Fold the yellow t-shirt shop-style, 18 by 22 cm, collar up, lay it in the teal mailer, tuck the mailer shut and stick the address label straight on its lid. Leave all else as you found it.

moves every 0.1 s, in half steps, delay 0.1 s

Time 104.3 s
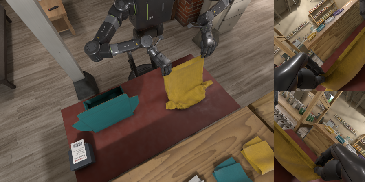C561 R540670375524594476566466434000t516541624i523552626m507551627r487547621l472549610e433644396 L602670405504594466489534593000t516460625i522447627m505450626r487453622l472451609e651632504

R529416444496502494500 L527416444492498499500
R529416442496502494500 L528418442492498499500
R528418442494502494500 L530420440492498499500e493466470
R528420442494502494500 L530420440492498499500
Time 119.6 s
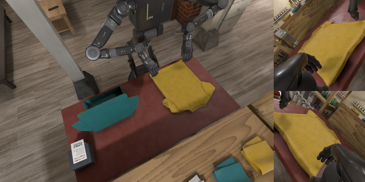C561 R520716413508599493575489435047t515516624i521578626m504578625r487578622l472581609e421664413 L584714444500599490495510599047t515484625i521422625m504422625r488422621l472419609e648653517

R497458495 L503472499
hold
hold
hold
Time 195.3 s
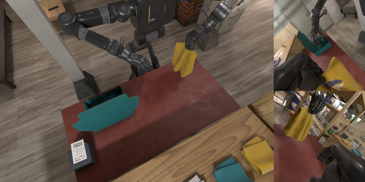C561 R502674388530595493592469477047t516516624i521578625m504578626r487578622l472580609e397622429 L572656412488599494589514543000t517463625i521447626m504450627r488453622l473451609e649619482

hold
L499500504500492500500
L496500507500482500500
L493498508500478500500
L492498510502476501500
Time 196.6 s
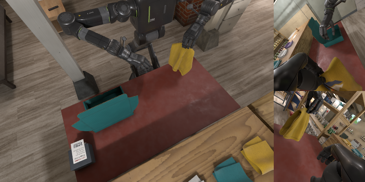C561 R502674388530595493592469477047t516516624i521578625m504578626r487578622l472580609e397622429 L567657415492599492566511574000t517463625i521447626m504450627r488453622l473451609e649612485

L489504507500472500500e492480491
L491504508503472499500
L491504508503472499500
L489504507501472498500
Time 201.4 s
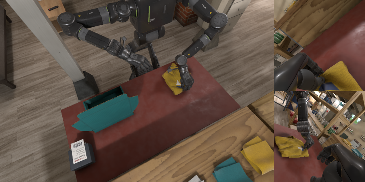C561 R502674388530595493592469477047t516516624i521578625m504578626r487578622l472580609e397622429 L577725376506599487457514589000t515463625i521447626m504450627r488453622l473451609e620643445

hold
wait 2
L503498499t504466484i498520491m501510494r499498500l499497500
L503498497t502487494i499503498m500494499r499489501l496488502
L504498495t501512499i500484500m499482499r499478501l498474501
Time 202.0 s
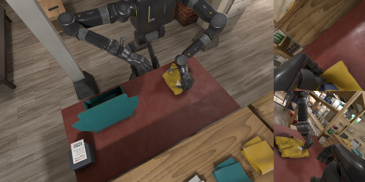C561 R502674388530595493592469477047t516516624i521578625m504578626r487578622l472580609e397622429 L577725376506599487457514589000t515462625i521446627m505447627r487450622l471448610e620643445

L504500493t500523500i500476499m499477499r499476501l501473500
L504500493t500527500i500475498m500482498r501483500
L504500495t500517500i500486499m500487499r501491499
L504498495t500505499i500496499m500494499r501493499l501497499
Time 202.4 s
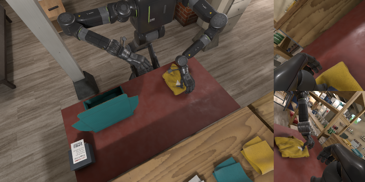C561 R502674387530595493592469477047t516516624i521578625m504578626r487578622l472580609e397622429 L577726374506599487457514589047t515485624i521421625m504425625r487426622l472421610e620644445

L506498496t500499500i500501500m500497500
L506498496
L506492496l500499500
L507466498504504501500
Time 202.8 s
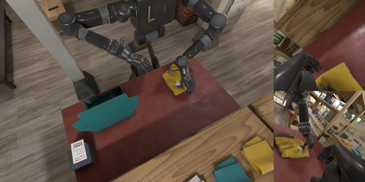C561 R502674388530595493592469477047t516516624i521578625m504578626r487578622l472580609e397622429 L578725373506599487457514589047t515484624i521422625m504422625r487421622l473420609e620644445

L512438502506510502500
L513418506507512504500e532434512
L516418509507514504500
L517440518506518502500
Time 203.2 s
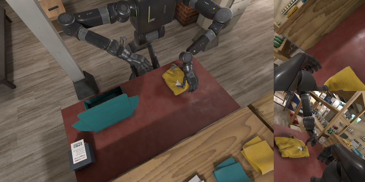C561 R502674388530595493592469477047t516516624i521578625m504578626r487578622l472580609e397622429 L580712374504600491463510592047t515484624i521422625m504422625r487421622l472419609e625633447

L518468527504524501500
L522486535502526501500
L524488535502528501500
L526488538504530499500
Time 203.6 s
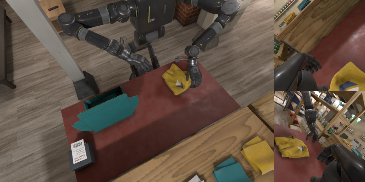C561 R502674388530595493592469477047t516516624i521578625m504578626r487578622l472580609e397622429 L584708379502600492479508597047t515484624i521422625m504422625r487421622l472419609e633628454

L525488540504532499500e536472543
L526486544504534499500e537468548
L529484545502536501500e534462549
L531486548504538501500e533460549
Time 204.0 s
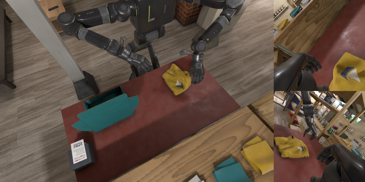C561 R502674387530595493592469477047t516516624i521578625m504578626r487578622l472580609e397622429 L588706386502600494498506600047t515484624i521422625m504422625r487421622l472419609e638624461

L531486546504536501500e526464549
L529484545504536499500e524468548
L531488548504536499500e524476550
L527486545504536499500e522474549
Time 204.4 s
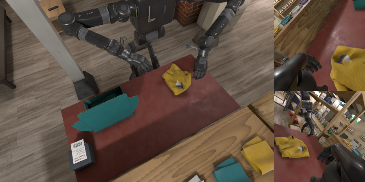C561 R502674388530595493592469477047t516516624i521578625m504578626r487578622l472580609e397622429 L594703396501600497525503597047t515484624i521422625m504422625r487421622l472419609e645616473

L528488543504534501500e515472543
L525486540504532501500e510474535
L524486537503530499500e510478535
L522488535503528499500e515496539
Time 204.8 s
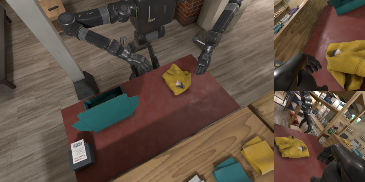C561 R502674388530595493592469477047t516516624i521578625m504578626r487578622l472580609e397622429 L599701404500600499545501589047t515484624i521422625m504422625r487421622l472419609e648612481

L521490532503526499500e517514539
L514492521502518501500e513516530
Le504508512
hold
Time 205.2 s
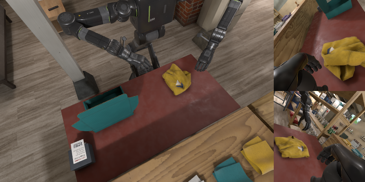C561 R502674388530595493592469477047t516516624i521578625m504578626r487578622l472580609e397622429 L601699408500600500555500583047t515484624i521422625m504422625r487421622l472419609e650614486

hold
hold
hold
L494502504500492500500e503508503
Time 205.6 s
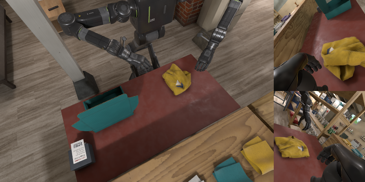C561 R502674388530595493592469477047t516516624i521578625m504578626r487578622l472580609e397622429 L601699408500600500556500583047t515484624i521422625m504422625r487421622l472419609e650614486

L489502509500484500500e506514508
L484504510500476500500e506524508
L484508510500474500500e509536511
L484510510500472500500
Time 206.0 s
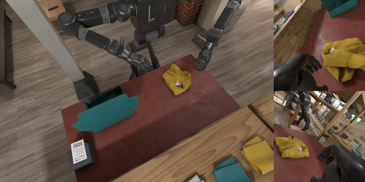C561 R502675388530595493592469477047t516516624i521578625m504578626r487578622l472580609e397622429 L599701409500600500544500590047t515484624i521422625m504422625r487421622l472419609e651618488

L484512510500472500500
L486520510500470500500
L487522508500468500500
L487526508500466500500
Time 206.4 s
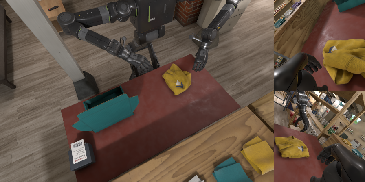C561 R502674388530595493592469477047t516516624i521578625m504578626r487578622l472580609e397622429 L596703411500600500529500596047t515484624i521422625m504422625r487421622l472419609e652623488

L487530508500466500500
L487534506500468500500
L490536505500468500500
L492538506497470501500e490538480
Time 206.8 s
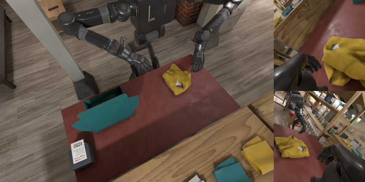C561 R502674388530595493592469477047t516516624i521578625m504578626r487578622l472580609e397622429 L593710412500600501504499600047t515484624i521422625m504422625r487421622l472419609e651634485

L494540506498472499500e490538480
L494546504500480500500e489538482
L497552503500488500500e489540488
L499564502e489540490
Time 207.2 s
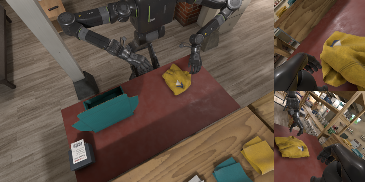C561 R502674388530595493592469477047t516516624i521578625m504578626r487578622l472580609e397622429 L592719413500600500490500599047t515484624i521422625m504422625r487421622l472419609e649641482

L501568504
L501548503
L499520502
L500502500500500500500
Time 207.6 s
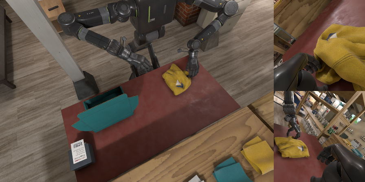C561 R502674388530595493592469477047t516516624i521578625m504578626r487578622l472580609e397622429 L592728413500600500489500599047t515484624i521422625m504422625r487421622l472419609e647647481

hold
L502500501i500500501
Lt500495500i500504500m500505500r500505500l500504500
L502502501
Li500505500m500505500r500505500l500504500
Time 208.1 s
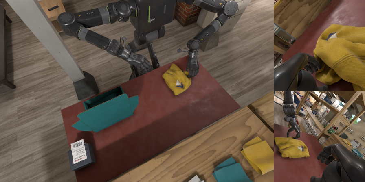C561 R502674388530595493592469477047t516516624i521578625m504578626r487578622l472580609e397622429 L592728413500600500489500599041t515481624i521425625m504425625r487425622l472422609e647647481

Lt500496500i500504500m500505500r500506500l500504500
Lt500496500i500504500m500505500r500506500l500504500
Li500505500m500505500r500506500l500505500
Lt500496500i500505500m500505500r500506500l500505500
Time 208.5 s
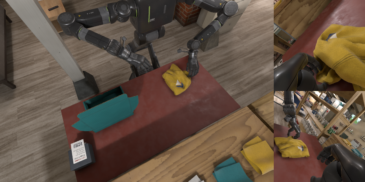C561 R502674388530595493592469477047t516516624i521578625m504578626r487578622l472580609e397622429 L592728413500600500489500599032t515477624i521428625m504431625r488432622l472427609e647647481

Lt500496500m500505500r500506500l500505500
Lt500496500i500505500m500505500r500506500l500505500
Lt500496500i500505500m500505500r500506500l500505500
Lt500496500i500505500m500505500r500506500l500505500
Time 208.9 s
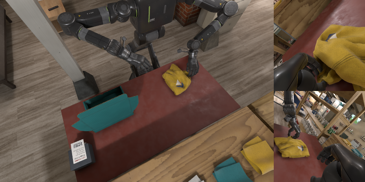C561 R502674388530595493592469477047t516516624i521578625m504578626r487578622l472580609e397622429 L592728413500600500489500599023t515473624i521433625m504436625r488439622l472433609e647647481

Lt500496500i500505500m500505500r500506500l500506500
Lt500496500i500505500m500505500r500506500l500506500
Lt500495500i500505500m500505500r500506500l500506500
Lt500495500i500506500m500506500r500506500l500506500
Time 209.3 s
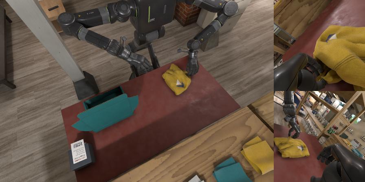C561 R502674388530595493592469477047t516516624i521578625m504578626r487578622l472580609e397622429 L592728413500600500489500599012t515468624i521438626m504442626r487446622l472440609e647647481

Lt500495500i500506500m500506500r500506499l500506500
Lt500495500i500506500m500506500r500505499l501506500
Lt499495500i500507500m500506500l501506500
Lt499494499i500507499m500507499l501505500
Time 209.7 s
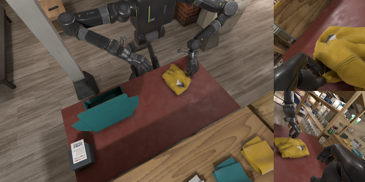C561 R502674388530595493592469477047t516516624i521578625m504578626r487578622l472580609e397622429 L592728413500600500489500599003t516464625i521444626m504447627r487452621l472448610e647647481

Lt499492499i500508498
Lt500494499i500504499m500503498
Lt501481493i499510496m501506496
Lt503468486i499518493m501510494
Lt504461480i498523490m501513493
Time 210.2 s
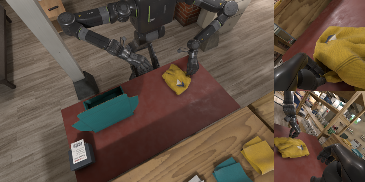C561 R502674388530595493592469477047t516516624i521578625m504578626r487578622l472580609e397622429 L592728413500600500489500599001t515463625i520447626m504449626r487453621l473451610e647647481

hold
L504502501
L508488507498500499500
L513468513t504461480m501513493
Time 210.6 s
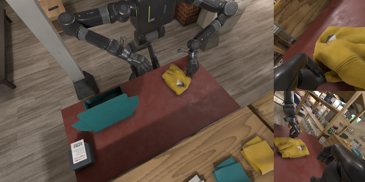C561 R502674388530595493592469477047t516516624i521578625m504578626r487578622l472580609e397622429 L592728413500600500489500599000t516463625i521448626m504449626r487453621l473451610e647647481

L517450518494500500500
L518442521494500500500t504460480
L520440523494500500500i497522490
L522438522494500500500e517462544
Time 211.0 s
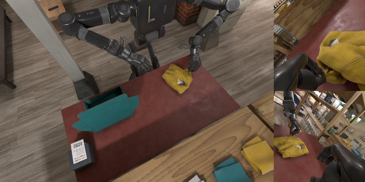C561 R502674388530595493592469477047t516516624i521578625m504578626r487578622l472580609e397622429 L595719417500600496489504599000t516463625i522448626m502451626r487453621l473451610e651641489

L524438525494500500500i497523489e517460550
L527436528492500499500
L529432533492500499500
L531432533492500499500
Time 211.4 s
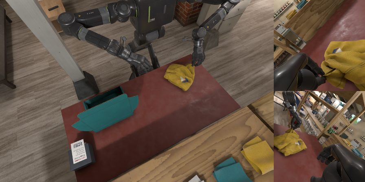C561 R502674388530595493592469477047t516516624i521578625m504578626r487578622l472580609e397622429 L599707421501600491489509599000t516463625i522448626m502451626r487453621l473451610e654635501

L529430533492500499500
L530430531492500499500
L529428526492500499500
L529428522492500499500
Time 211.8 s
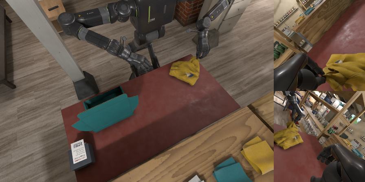C561 R502674388530595493592469477047t516516624i521578625m504578626r487578622l472580609e397622429 L605694428501599485489515598000t516463625i522447626m502451626r487453621l473451610e655629517

L527428513492500499500
L529430509492500498500
L527432502494500498500
L526434498494500500500
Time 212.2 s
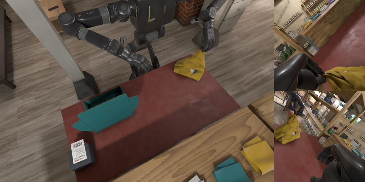C561 R502674388530595493592469477047t516516624i521578625m504578626r487578622l472580609e397622429 L610680430503598480489520597000t516463625i522447626m502451626r487453621l473451610e653627528

L526438492494500500500
L525440489494500500500
L523442487496500501500
L521444486496500501500
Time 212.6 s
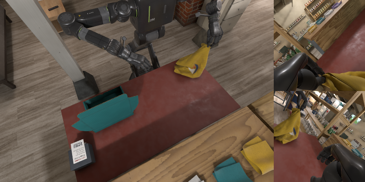C561 R502674388530595492592469477047t516516624i521578625m504578626r487578622l472580609e397622429 L615668429503597476489524597000t516463625i522447626m502451626r487453621l473451610e652625532

L516460489496500499500
L508480494
hold
hold
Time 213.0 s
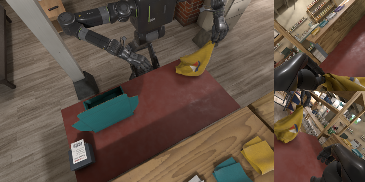C561 R502674388530595492592469477047t516516624i521578625m504578626r487578622l472580609e397622429 L617662427503597474490526596000t516463625i522447626m502451626r487453621l473451610e652625532

hold
hold
L501500498
L501502496
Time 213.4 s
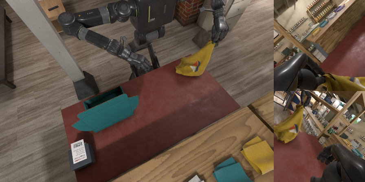C561 R502674388530595492592469477047t516516624i521578625m504578626r487578622l472580609e397622429 L617662427503597474490526596000t516463625i522447626m502451626r487453621l473451610e652625532

hold
hold
hold
hold
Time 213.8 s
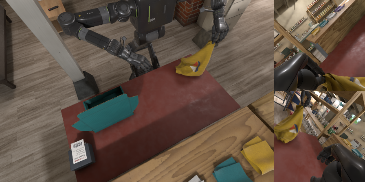C561 R502674388530595492592469477047t516516624i521578625m504578626r487578622l472580609e397622429 L617662427503597474490526596000t516463625i522447626m502451626r487453621l473451610e652625532

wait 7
L499478489497500501500e500488494
L498458480494500500500e501482484
L496444473492500499500
L496444473492500498500
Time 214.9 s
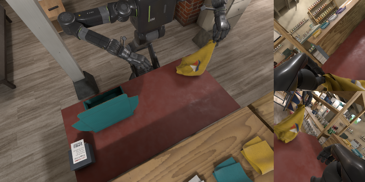C561 R502674388530595493592469477047t516516624i521578625m504578626r487578622l472580609e397622429 L617656424503596471490529595000t516463625i522447626m502451626r487453621l473451610e653622530

L495442471492500499500
L495440469492500499500
L494440468492500499500
L492436466492500499500
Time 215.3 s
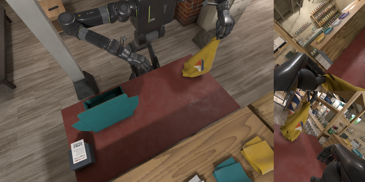C561 R502674388530595492592469477047t516516624i521578625m504578626r487578622l472580609e397622429 L616646419504594467490533594000t516463625i522447626m502451626r487453621l473451610e653620526

L491434463490500499500
L489434463490500499500e498466461
L488432460490500499500
L486430458490500499500
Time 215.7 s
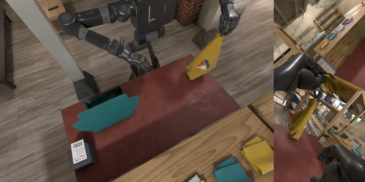C561 R502674388530595493592469477047t516516624i521578625m504578626r487578622l472580609e397622429 L613632411504592461490540591000t516462625i522447626m502451626r487453621l473451610e653612517

L486430458488500498500
L485432457485500499500
L483434456485500499500
L481434456485500499500
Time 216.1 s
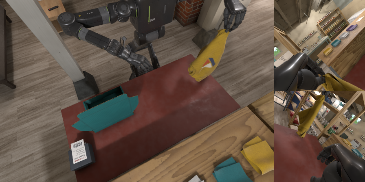C561 R502674388530595492592469477047t516516624i521578625m504578626r487578622l472580609e397622429 L610619403505588453490547588000t516462625i522447626m502450626r487453621l473451610e652607508

L481434456488500498500e487464456
L481438456488500498500e486464460
L481442456488500498500
L480444458488500498500
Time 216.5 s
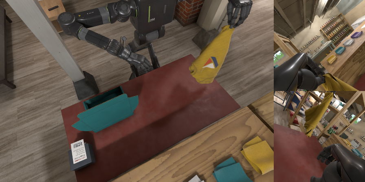C561 R502674388530595492592469477047t516516624i521578625m504578626r487578622l472580609e397622429 L606607394506584447491554584000t516462625i522447626m502450626r487453621l473451610e650601500

L480446460487500500500
L481448460487500500500
L481452462488500498500
L481454462490500499500
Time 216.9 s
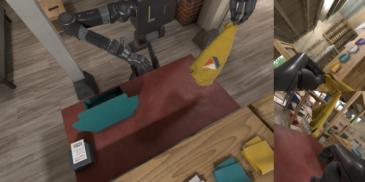C561 R502674388530595493592469477047t516516624i521578625m504578626r487578622l472580609e397622429 L602597386506580441492560580000t516462625i522447626m502450626r487453621l473451610e647596492

L480456464490500499500
L481458467492500499500
L488472477494500500500e485482480
L495486490
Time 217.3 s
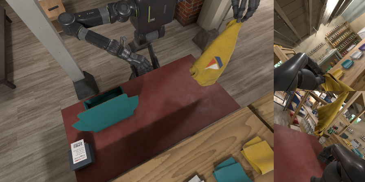C561 R502674388530595493592469477047t516516624i521578625m504578626r487578622l472580609e397622429 L599590379507577437492564577000t516462625i522447626m502450626r487453621l473451610e643593486

hold
hold
hold
hold
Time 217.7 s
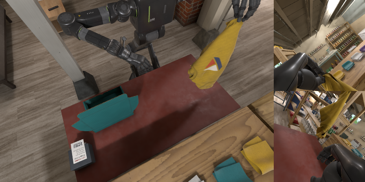C561 R502674388530595493592469477047t516516624i521578625m504578626r487578622l472580609e397622429 L599590379507577436492564576000t516462625i522447626m502450626r487453621l473451610e643592486

hold
L503498503
hold
hold
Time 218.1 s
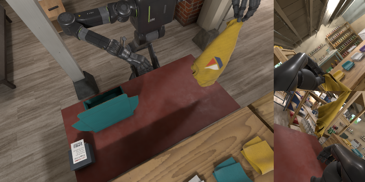C561 R502674388530595493592469477047t516516624i521578625m504578626r487578622l472580609e397622429 L599590379507577436492564576000t516462625i522447626m502450626r487453621l473451610e643592486

hold
hold
hold
hold
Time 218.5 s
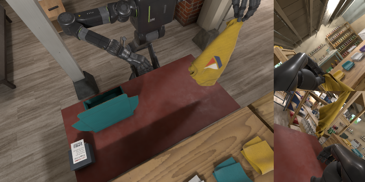C561 R502674388530595493592469477047t516516624i521578625m504578626r487578622l472580609e397622429 L599590379507577436492564576000t516462625i522447626m502450626r487453621l473451610e643592486

hold
hold
hold
hold
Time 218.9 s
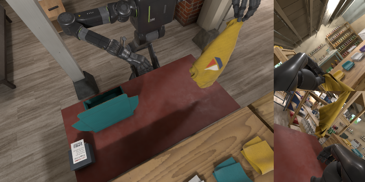C561 R502674388530595493592469477047t516516624i521578625m504578626r487578622l472580609e397622429 L599590379507577436492564576000t516462625i522447626m502450626r487453621l473451610e643592486

hold
hold
hold
hold
